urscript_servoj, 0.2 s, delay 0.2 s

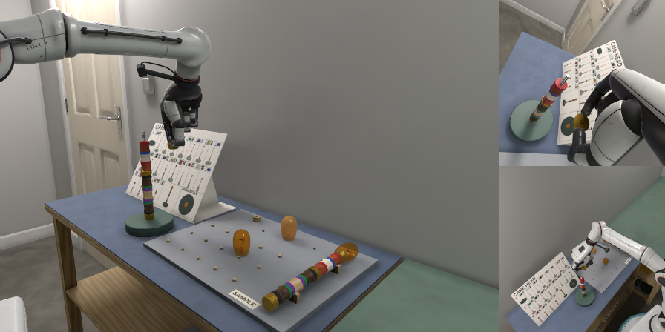R joints -10 13 77 7 93 -102, 584 224 248, 0 -1 -100, 18 98 -1, 14, tips 24 41 155, 25 89 157, 9 64 89, -14 60 79, -31 60 72. Torso joints 328. Base. Camera 220 -689 429, 54 80 -24, 83 -56 0
servoj([-0.1721, 0.2301, 1.3448, 0.1184, 1.6298, -1.7739])
rq_move(228)
set_thumb([0.024, 0.041, 0.155])
set_index([0.025, 0.089, 0.157])
set_middle([0.009, 0.064, 0.089])
set_ring([-0.014, 0.060, 0.079])
set_little([-0.031, 0.060, 0.072])
set_torso([0.328])
set_base([0.000, 0.000, 0.0000])

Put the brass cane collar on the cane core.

servoj([-0.2736, 0.2155, 1.2334, 0.0650, 1.6938, -1.6438])
rq_move(255)
set_thumb([0.025, 0.049, 0.152])
set_index([0.026, 0.083, 0.154])
set_base([0.000, 0.000, -0.0002])
